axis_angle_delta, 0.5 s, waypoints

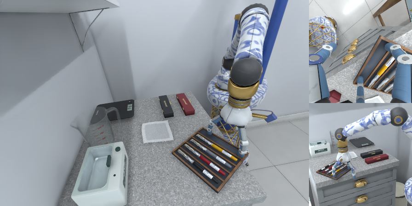R 581 141 20, -2 1 -100, 94 -35 -2, 127, tips 0 -71 146, 62 37 146, -63 36 146. Camera 1015 184 438, -62 -56 -54, -61 78 -12

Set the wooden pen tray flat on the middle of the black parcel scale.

position: -2.1 4.2 -0.3; rotation: 0.03 0.03 -1.00 20.6; gripper: 12.3; thumb: 0.0 0.0 0.0; index: 0.1 -0.1 0.0; middle: 0.4 -0.5 0.1
